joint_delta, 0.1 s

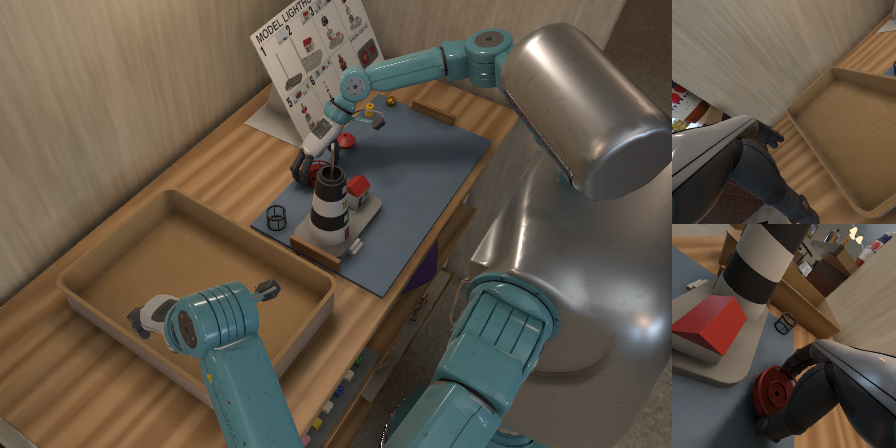R joints 90 36 -98 72 113 -45 -46, 591 -149 29, 0 0 -100, 34 94 0, 70, tips 15 3 124, 22 88 125, 4 88 126. L joints 11 82 24 121 78 -83 28, 443 422 247, 0 0 -100, -100 0 0, 96, tips 15 12 123, 21 -106 124, 4 -106 125. Torso joints 252. Base. Camera 85 647 975, 32 -56 -77, -84 -53 4

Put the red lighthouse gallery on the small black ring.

R501500500500500500501483t500514500i499491500m500496499 B500500500
